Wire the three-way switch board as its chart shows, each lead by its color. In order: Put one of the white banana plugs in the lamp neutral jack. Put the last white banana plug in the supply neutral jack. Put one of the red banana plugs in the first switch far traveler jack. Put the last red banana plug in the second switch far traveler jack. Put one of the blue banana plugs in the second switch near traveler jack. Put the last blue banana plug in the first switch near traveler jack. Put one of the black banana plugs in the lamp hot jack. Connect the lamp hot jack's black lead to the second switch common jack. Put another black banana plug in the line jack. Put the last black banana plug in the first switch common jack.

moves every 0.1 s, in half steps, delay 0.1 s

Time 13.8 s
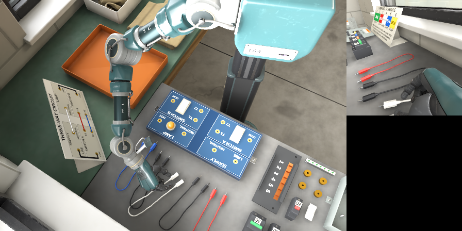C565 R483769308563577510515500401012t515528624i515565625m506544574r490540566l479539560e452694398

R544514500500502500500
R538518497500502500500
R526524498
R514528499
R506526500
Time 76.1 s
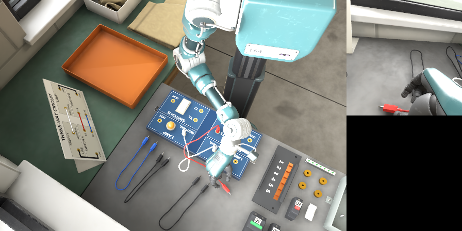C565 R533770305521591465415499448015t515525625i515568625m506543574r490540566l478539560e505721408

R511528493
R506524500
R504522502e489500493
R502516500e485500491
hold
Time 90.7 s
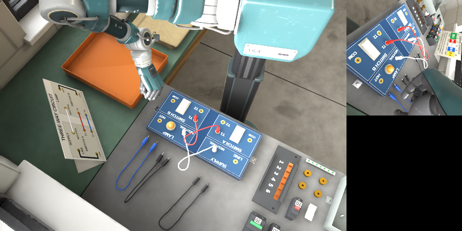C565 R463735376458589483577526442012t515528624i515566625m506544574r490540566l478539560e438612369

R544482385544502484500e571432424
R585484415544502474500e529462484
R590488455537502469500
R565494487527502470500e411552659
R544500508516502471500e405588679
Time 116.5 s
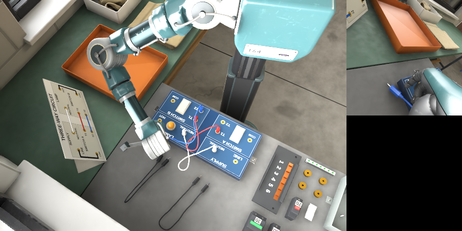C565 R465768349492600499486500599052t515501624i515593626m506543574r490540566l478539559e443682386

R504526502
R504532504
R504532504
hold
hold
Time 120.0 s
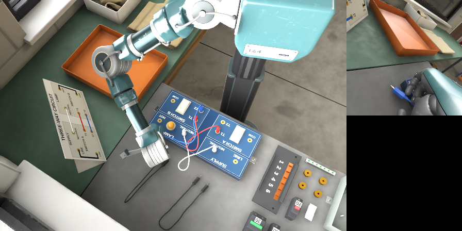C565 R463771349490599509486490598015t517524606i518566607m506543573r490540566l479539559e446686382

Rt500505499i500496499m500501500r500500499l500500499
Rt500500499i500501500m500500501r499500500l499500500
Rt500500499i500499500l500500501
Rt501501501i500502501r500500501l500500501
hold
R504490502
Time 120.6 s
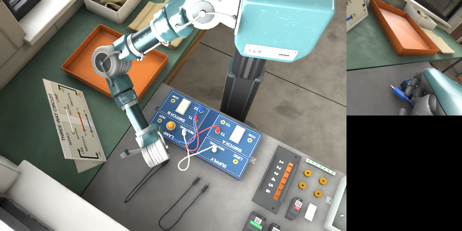C565 R463771349490599509486490598013t517526606i518565608m506544575r490540566l478539560e446686382

R506478502
R506470502
R506468502
R506468502
R506468502
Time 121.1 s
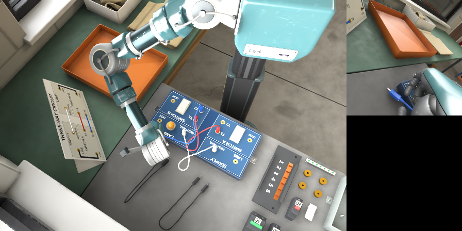C565 R464766349491599509485490598012t518528607i518566608m506544575r490540566l478539560e444684382

R506478502e492484499
hold
R502498502
hold
hold
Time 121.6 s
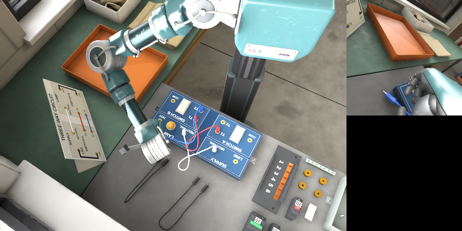C565 R465761349491599509486490598012t518528607i518566608m506544575r490540566l478539560e443681382

hold
hold
R502500502
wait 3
Rt500498502i499502504
Rt500491510i497512512
Rt500480517i497527517
Rt498466514i499534511
Rt499472507i501523504
Rt498480500i501512499
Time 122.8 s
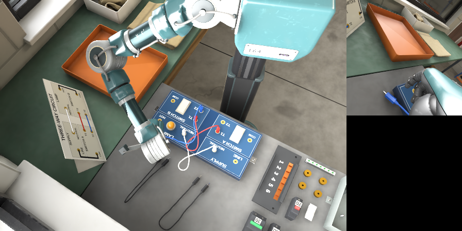C565 R465761349490599509486490598055t517501625i515599625m506544575r490540566l478539560e443681383

Ri500504499
hold
hold
R502500502498508506500t499504501i500499500
R502504504497518512500t500510501i500493501
R502506504497528518500t500515501i500489501
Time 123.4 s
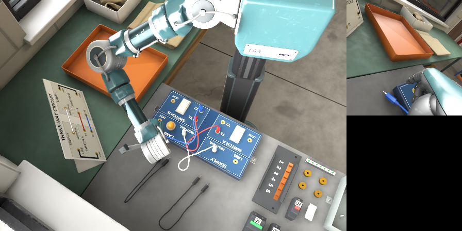C565 R464761349488599508489491599068t515490624i515604624m506544575r490540566l478539560e443681383

R502508502496536524500t500512500
R502510502496542530500t500504500i500493501
R502514502497548534500t500503500i500495501m500500499e507510485
R502514502501550536500t500501500i500496500e508510477
R500512500505550537500e508510473
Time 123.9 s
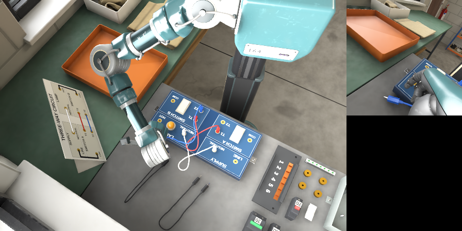C565 R463764350468594513526495597048t516504625i515591626m506544574r490540566l478539560e445685381

R500510500507548533500e510510471
R498506500509544531500e506502470
R498504500510536525500e506500470
R500504502510530521500
R500510502507520515500
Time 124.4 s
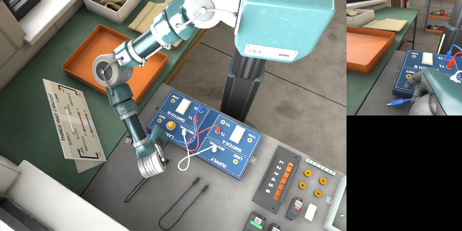C565 R462766350453581535560500580047t516504624i515589625m506544574r490540566l478539560e447686374

R500516502505514508500
R500512502
hold
hold
hold
R490508503
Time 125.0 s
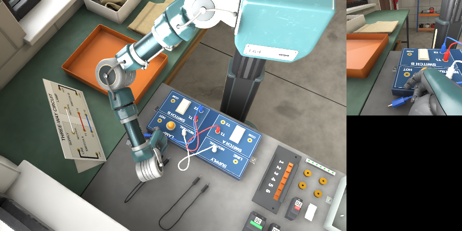C565 R462768351452577542566501575047t516504624i515589625m506544574r490540566l478539560e449688372

R477516506
R469522507
R467526509
R471536510i498494501
R475544508i497490502
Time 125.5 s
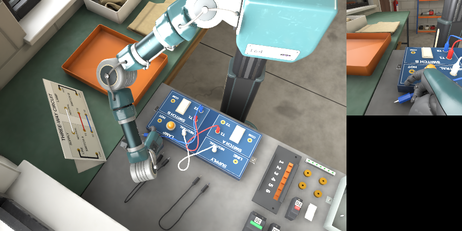C565 R457770351454577544567498574051t516504624i519598624m506544574r490540566l478539560e449688371

R480544496i494486502
R485538485i491480502
R486532473i488473503
R489526465i486465504
R491520461i485457505
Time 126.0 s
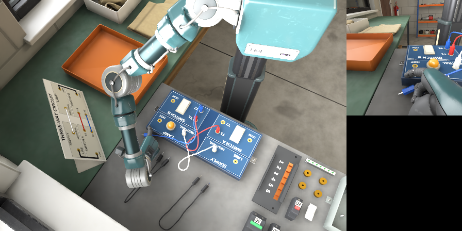C565 R453774348455576547567493574060t515505624i527615620m506544574r490540566l478539560e453691366

R493516461t499502500i485468507
R494500471t500508500i487471506
R501476490t500513500i497486500
R519472508t500514500i499490500
R541472515t500513500i501491500e481482516
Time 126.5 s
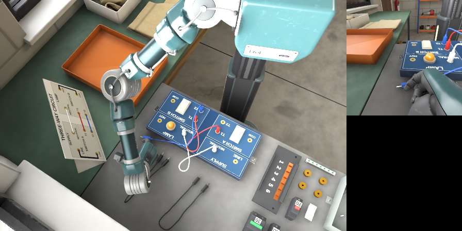C565 R452772342453577543566499575035t515514625i515584626m506544574r490540566l478539560e453691363

R555480519t500503500i500488500e488484505
R555482517t500502500i500488500
R553484516t500502500i500494500
R547484516i500497500e496496504
R531488511t500503499i500494499e496494498
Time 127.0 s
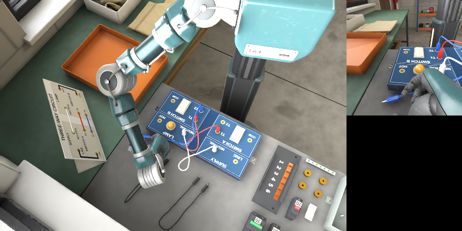C565 R465767346452577541566501575020t515522625i515571626m506544574r490540566l478539560e450688366

R514494505t501511497i502486496m500500498r500500498l501501498
Rt500501500i500500499m500500501r500499500l501500500
Ri499505501m500500501r500500501
Rr500500501
R498502504498496500500t499492501i499508501
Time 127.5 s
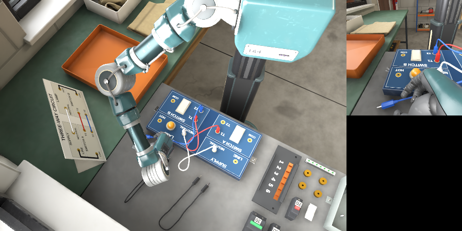C565 R467766346452577542566501575015t515526624i515568625m506544574r490540566l479539560e450687366

R490504505496488496500t500488500i500512500
R481506508497484494500t500484500i500516500
R477506508497482494500t500484500i500515500
R475508508495482494500
R477506508495480494500
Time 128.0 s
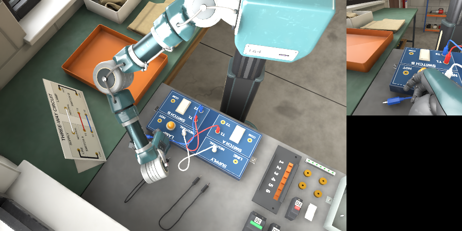C565 R463768347451580534558500582043t515507625i515587626m506544574r490540566l479539560e448686368

R479506510497480494500
R479506510497482494500
R481508506497486494500
R492510503
R500512502
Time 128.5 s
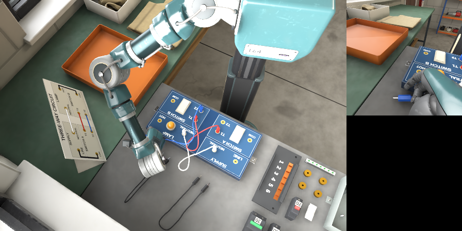C565 R457770349452584524545500589047t515504625i515589626m506544574r490540566l479539560e446683370

R504514500
R502516500
R502516500
R504516502
R504514502
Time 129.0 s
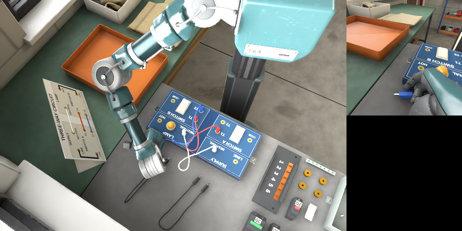C565 R457774349452584524545500589047t515504625i515589626m506544574r490540566l479539560e447685370

R502510502
R502506500
R504504500500498500500t500503500i500497500
R506500500500496500500t500507500i500493500m500500499r500500499l500500499
R506500500500494500500t501516500i501484500m500500497r500500497l500500498
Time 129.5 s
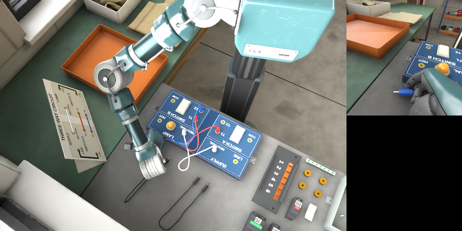C565 R457776349451584524544500590046t515505625i515588626m506544574r490540566l479539560e448686369

R506500500498492500500t501529496i502472496l500500497
R506500500498492500500t502532493i503469493m500500497r500500497
R506500500500494500500t501524494m500500497r500500497l501501497
R506498500500494502500t501509497i501493497m500500498r500500498l501500499
R506498500500494502500t499495502i499507502m500500501r500500501l500500501
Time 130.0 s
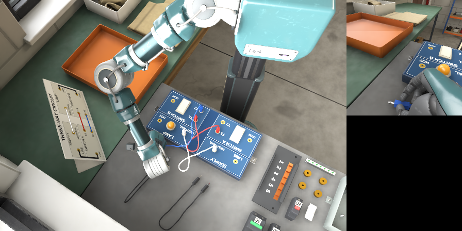C565 R458776348450584521539500592000t517537620i518556621m506544570r490540562l479540556e449687369

R506498500500492500500t499486503i498515504m500499503l500500503
R506500500500492500500t498483504i497517505m500499504r500500502
R506500500500494500500t499490503i498509503m500500502r500500502l500500502
R506498500500494500500m500501502r500500502
R508500501500494500500t500504500i500499500
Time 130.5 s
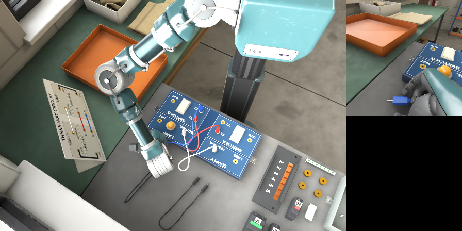C565 R459776348449584518533500594021t515522624i515571626m506543573r490540564l479539559e449687368

R508500499500492500500t501511498i501492498m500501500
R506500499500492500500t501521495i502483495m500500497r500501498l500500498
R506500500500494502500t502528491i503475492r500500497
R506498500500494502500t502525490i503477491m500500497r500500497l501500497
R508498501500492500500t501514495i502486496m500500497r500500497
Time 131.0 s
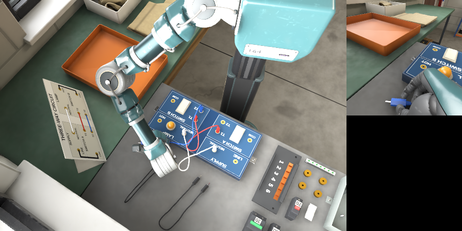C565 R460776348448584515527500596000t516537622i516560623m506544571r490540563l478539557e450687368

Rt500506499i501494499m500500497r500500497l501501498
R504500500498496500500m500500497r500500497l501501498
Rt500507498i501492498m500500497r500500497l500500498
Rt500509498i501491498m500500497l500500498
Rm500500497r500501498l500500498
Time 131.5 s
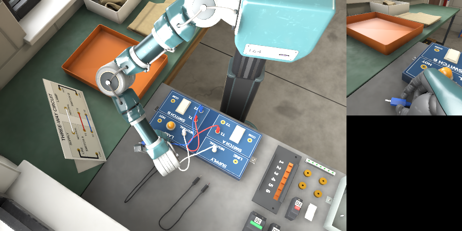C565 R461776347447584512523501597000t516537623i516561624m507544566r491540559l479540554e450687367

Ri501490497m500500497l500501498
Rt501510497m500501498r499501498
Ri502489497r499501499l500501499
hold
R504496502
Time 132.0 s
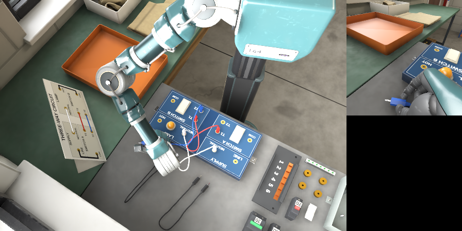C565 R461776347447584512524501597000t516537623i516560625m507545563r490541557l478541552e450687367

R504480502t500511496r500502499l500501499
R506460504
R510438505
R517422507
R529404512500502496500
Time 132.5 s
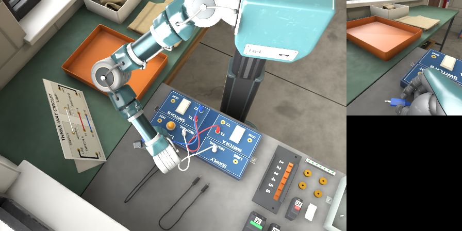C565 R462767348448584512523501597000t516537623i516560625m507545563r490543556l478542551e447684369

R541394515499502490500t501514495i502485495e467444511
R552394520496506478500t501517494i502482493e464436517
R562400523493508467500t501520492i503480491
R574410528490512457500t502523490i504477490
R582420529484514451500t503526488i505475488
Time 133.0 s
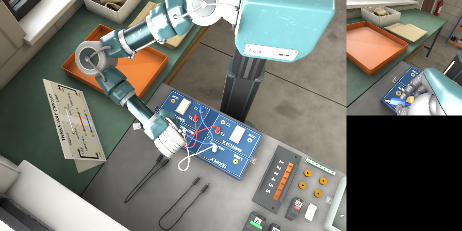C565 R475742351464593510527501596000t516538623i516560624m507545563r490543556l478542551e439671374

R588434531482516446500t503527487i504474487
R592448532481516442500i501473487
R590464528479516440500
R587478521475516442500
R581494515473516442500
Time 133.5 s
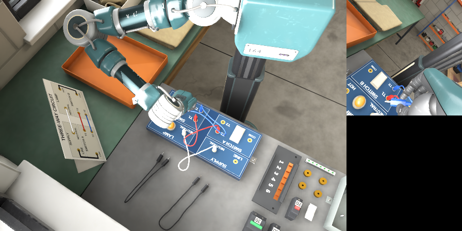C565 R498729358510599494541501591000t515538623i517560625m507545563r490543556l478542551e433658388

R579508513471516441500
R583526519471518443500
R590542530470518447500
R591556538472516454500
R587568539473514462500
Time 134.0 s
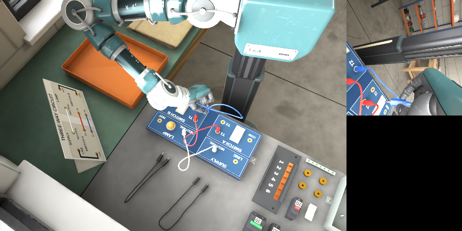C565 R520734362550580467554501584000t515538623i517560625m507545563r490543556l478542551e433651399

R575578534480510470500
R560584527486506479500
R543578516
R527570508496502498500
R516556501
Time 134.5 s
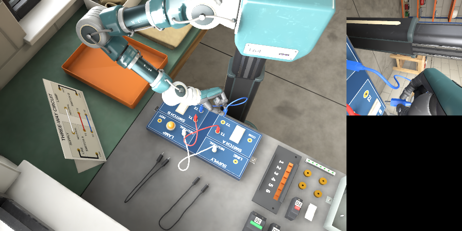C565 R536752368562564454559501581000t515538623i517560625m507545563r490543556l478542551e437668399

R508542501t505524490i504476489
R504524500t502517494i502482493m500500499
Rt501511496i502488496
Rt500512496
hold
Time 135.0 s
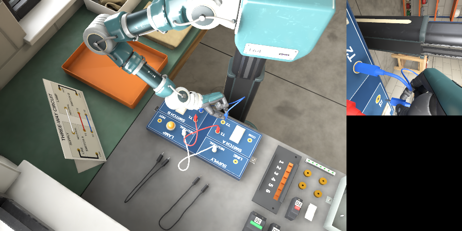C565 R537760369562564454559501581000t516537624i516560625m507545562r490543556l478542551e440675398

hold
hold
hold
R502500498
hold
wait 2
